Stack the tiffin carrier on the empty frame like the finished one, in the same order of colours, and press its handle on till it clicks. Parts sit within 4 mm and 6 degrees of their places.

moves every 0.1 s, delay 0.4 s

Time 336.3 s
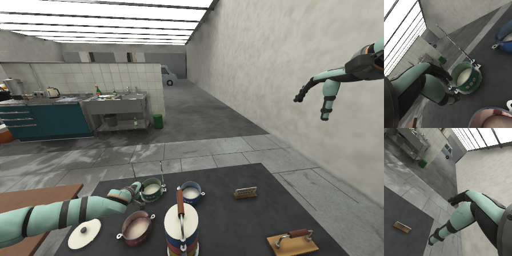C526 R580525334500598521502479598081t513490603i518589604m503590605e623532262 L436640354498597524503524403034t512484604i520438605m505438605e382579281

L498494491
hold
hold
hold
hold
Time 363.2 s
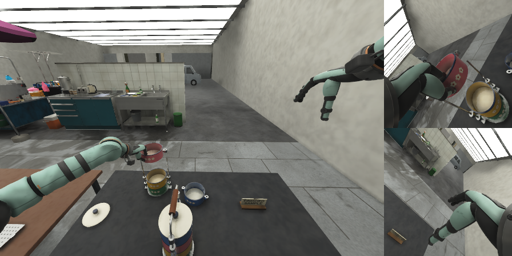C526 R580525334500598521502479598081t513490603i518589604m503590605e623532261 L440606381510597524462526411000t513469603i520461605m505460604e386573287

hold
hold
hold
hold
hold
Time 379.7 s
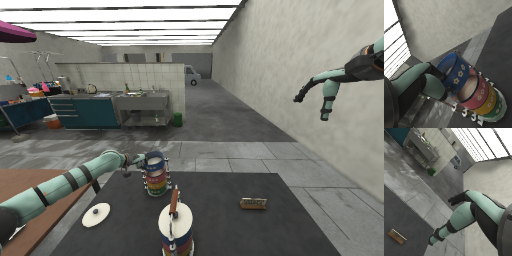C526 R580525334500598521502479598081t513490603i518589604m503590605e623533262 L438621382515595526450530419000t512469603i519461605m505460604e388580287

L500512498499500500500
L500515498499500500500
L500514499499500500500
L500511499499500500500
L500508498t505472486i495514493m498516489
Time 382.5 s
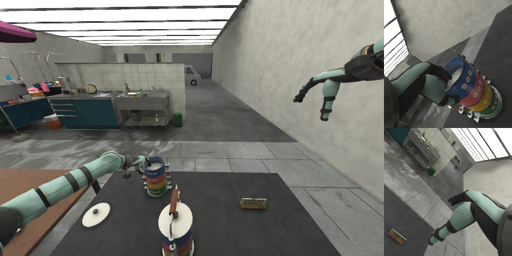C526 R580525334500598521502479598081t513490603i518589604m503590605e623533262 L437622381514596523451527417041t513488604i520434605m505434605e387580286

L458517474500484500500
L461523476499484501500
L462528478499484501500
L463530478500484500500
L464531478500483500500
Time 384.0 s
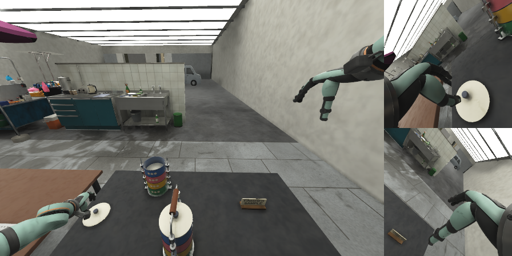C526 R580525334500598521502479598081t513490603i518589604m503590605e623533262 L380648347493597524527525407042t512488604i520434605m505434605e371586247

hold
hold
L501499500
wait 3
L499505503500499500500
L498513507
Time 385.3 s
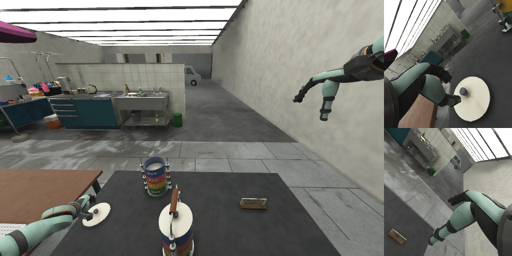C526 R580525334500598521502479598081t513490603i518589604m503590605e623533262 L378653349492597524530525408042t512488604i520434605m505434605e373590249

L501511500
L501505499
L500501498
Lt501495500i500505500m500505500
hold
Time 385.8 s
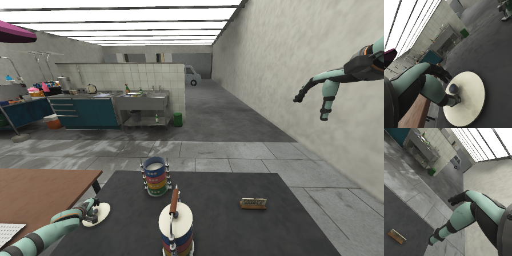C526 R580525334500598521502479598081t513490603i518589604m503590605e623533262 L376666353492597525530526408042t512488604i520434605m505434605e378599253

Li500505500m500505500
Lt500496500i500505500m500504500
Li500505500m500504500
Lt500497500i500505500m500504500
Lt500497500i500505500m500505500
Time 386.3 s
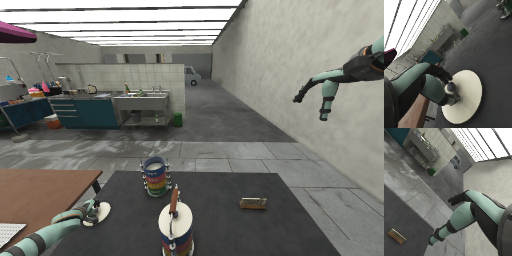C526 R580525334500598521502479598081t513490603i518589604m503590605e622533263 L376666353492597524530526408035t513485604i520437605m505437605e379600254

Lt500496500i500499500m500499500
Li500499500
Lt500496501
hold
Lt500496500
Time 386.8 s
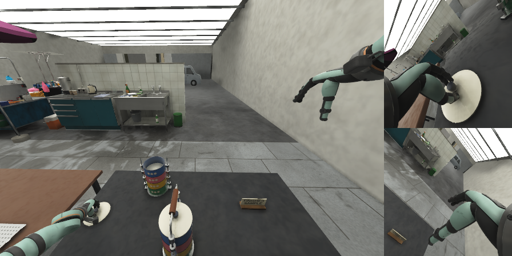C526 R580525334500598521502479598081t513490603i518589604m503590605e623533262 L376667353492597525530526408026t513481604i520443606m505442605e379600253

Lt500494500
hold
Lt500495500
hold
Lt500495498i499504499m500503499
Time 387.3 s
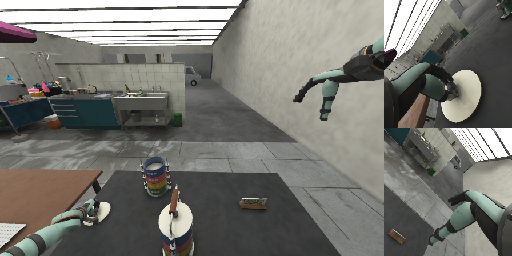C526 R580525334500598521502479598081t513490603i518589604m503590605e623533263 L376667353492597525530526408023t513477605i520442606m505440605e379600253

Lt501489496i499508498m500506498
Lt501485494i499510497m500508497
Li499509498m500507498
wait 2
L500492499
L500480499e492486500
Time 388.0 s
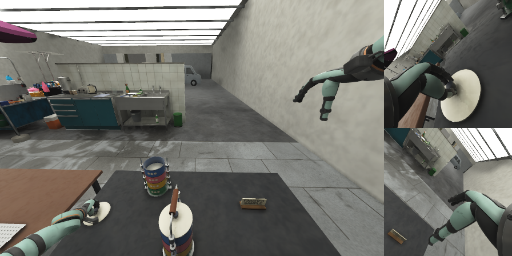C526 R580525334500598521502479598081t513490603i518589604m503590605e623533262 L376667353492597525530526408015t513470604i521443605m505442605e379600253

L500471499e488479500
L501468499
L501474499
L501485500
L501493500
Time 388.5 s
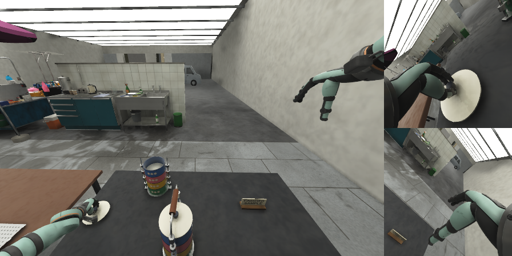C526 R580525334500598521502479598081t513490603i518589604m503590605e623533262 L376663352492597525530526408015t513470604i521444605m505442605e377598253

hold
hold
hold
L506489500
L514480503
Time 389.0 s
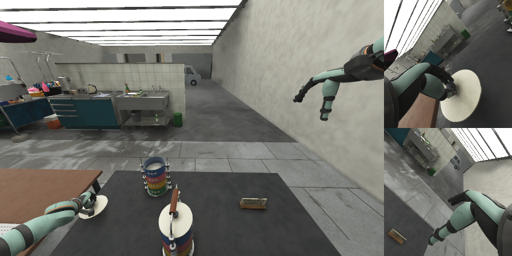C526 R580525334500598521502479598081t513490603i518589604m503590605e623533262 L376653353492597525531526408015t512470604i521444605m505442605e374590252

L523470506500501500500
L529462507500502500500
L532458508500503500500
L533457509500503500500t503486495
L532457510500503500500
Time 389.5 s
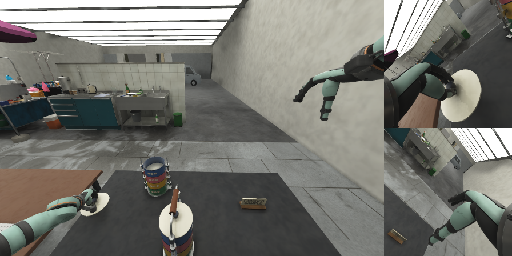C526 R580525334501598521502479598081t513490603i518589604m503590605e623533262 L380648354492597525530526408015t512470604i521444605m505442605e373589253

L532456511500504499500
L533457512500505499500e504487522
L534459513500505500500e507489525
L534460515500504500500
L536462517500505499500
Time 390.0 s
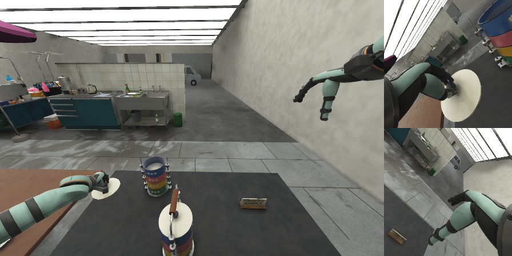C526 R580525334500598521502479598081t513490603i518589604m503590605e623533262 L396628359493597525526526407015t513470604i521444605m505442605e373582259

L538467520500506499500
L539472523500506499500
L540479527500506499500
L541488529500506500500
L540498530501506500500
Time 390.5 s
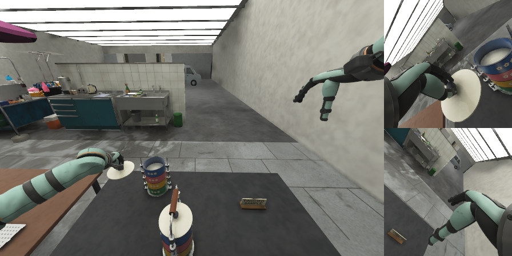C526 R580525334501598521502479598081t513490603i518589604m503590605e623533262 L417605368496597525517525405015t513471604i521444605m505442605e377578273

L536507530501507499500
L528512524500506499500
L519514517501504500500
L510511509501502500500
L503506503
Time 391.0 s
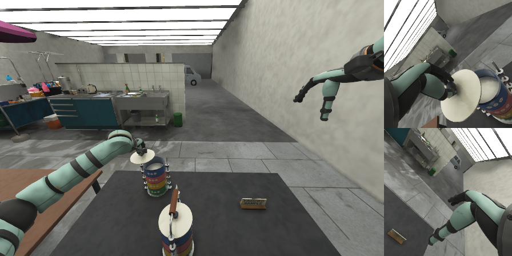C526 R580525334500598521502479598081t513490603i518589604m503590605e623533262 L439599384500597524506524403015t513471604i521444605m505442605e393580293

L500502500501501499500
hold
hold
hold
hold
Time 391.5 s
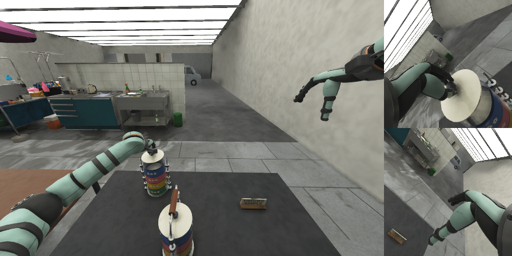C526 R580525333500598521502479598081t513490603i518589604m503590605e623532261 L446605392501597524500524403015t514471604i521444605m505442605e403583299

hold
L499499498
hold
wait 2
L500506498499500501500t501486495
L500515498498500501500
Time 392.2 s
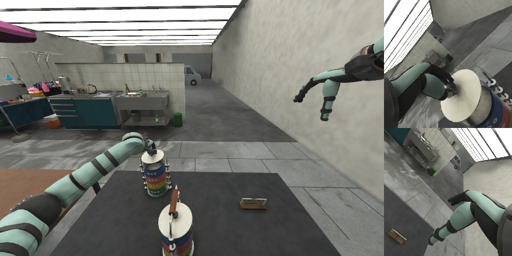C526 R580525334500598521502479598081t513490603i518589604m503590605e623533262 L446605392502597525500525403015t514471604i521444605m505442605e402583298

L500519499499500501500
L500519499499500501500
L500515498
L500510498t501490496i499506498m500505498
L500504498t500496499i500502500m500502500
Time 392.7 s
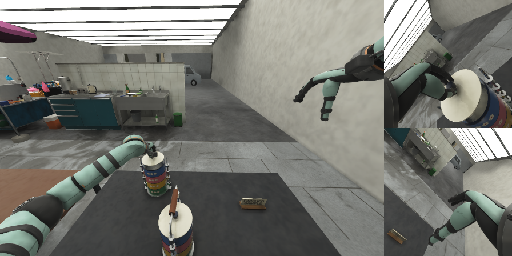C526 R580525334500598521502479598081t513490603i518589604m503590605e623533262 L446610391501597523500523403015t513471604i521444605m505442605e403584298

Lt500501500i500499500m500499500
L499498499t500501500i500498500m500498500
Lt500501500i500498500m500498500
Lt500502500i500498500m500498500
Lt500507500i500495500m500495500
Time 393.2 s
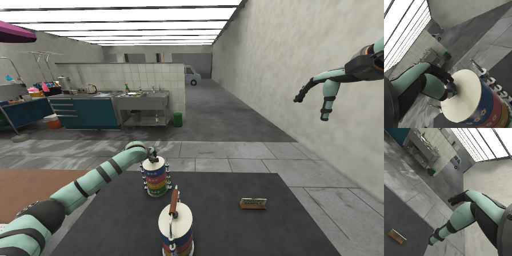C526 R580525334500598521502479598081t513490603i518589604m503590605e623533262 L446617391500597522500522403016t513472604i521443605m505442605e404588297

L500499499t500514500i499490500m500490500
Li499493500m500492500
Lm500497500
Lt500506500m500501500
Lt500505500m500502500
hold
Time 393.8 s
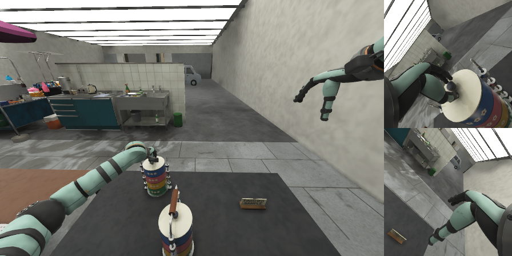C526 R580525334500598521502479598081t513490603i518589604m503590605e623533262 L446617391500597522500522403035t513482604i520435606m506433605e404588297

hold
Lt500503500
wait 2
L500488498
L501476498
L510466493500498500500t500499500
L521461488499497500500t500498500
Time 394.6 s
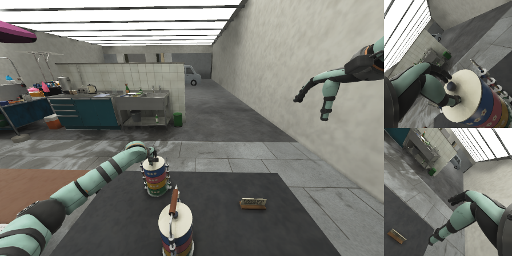C526 R580525334500598521502479598081t513490603i518589604m503590605e623533262 L446617391500598522500522402043t513489604i520433605m505433605e404588298

L527460485498496500500
L530461483498495500500e515482515
L532463483498495500500t500499500
L533465484497496500500
L531468485497496500500
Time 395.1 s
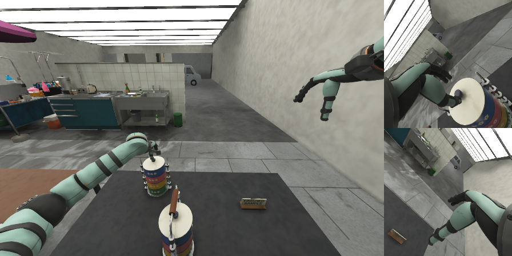C526 R580525334500598521502479598081t513490603i518589604m503590605e623533262 L451604389500598522502522402044t513490604i520433605m505433605e405583300

L527473485498496500500
L520480488499497500500
L513486492499498500500
L505492495
hold
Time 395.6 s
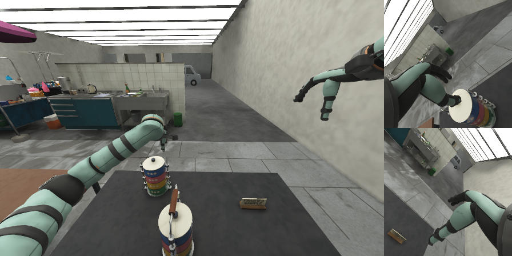C526 R580525334500598521502479598081t513490603i518589604m503590605e622532262 L466586381498598518510518402043t513488604i520433605m505433605e415574308

L499499499
hold
hold
hold
B499498496
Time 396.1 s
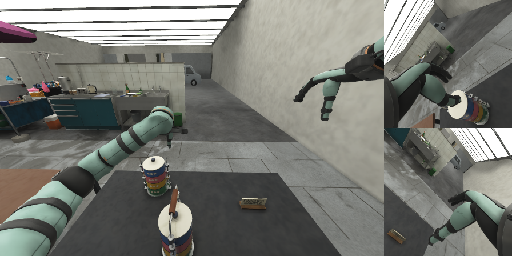C526 R580525334500598521502479598081t513490603i518589604m503590605e622532262 L474578377497599516514516402043t513488604i520433605m505433605e421570311

B496493485
B492487471
B487481456
B483476444
B481472436
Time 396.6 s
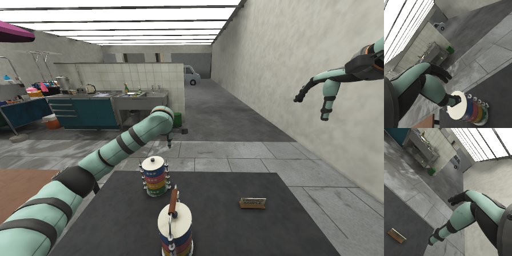C526 R580525333501598521502479598081t513490603i518589604m503590605e623532262 L475579377498599516514516402043t513488604i520433605m505433605e421570310

B480471431
B479471431
B480472434
B482475440
B485479451
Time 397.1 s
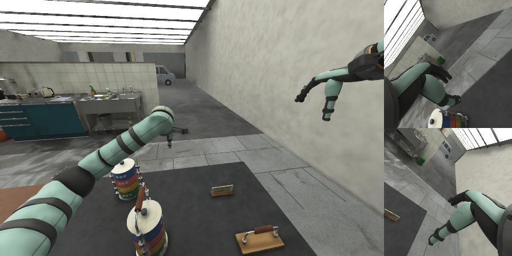C526 R580525333500598521502479598081t513490603i518589604m503590605e620532265 L475578376497599516514516402043t513488604i520433605m505433605e417570309

B489484464
B494491479
hold
hold
hold
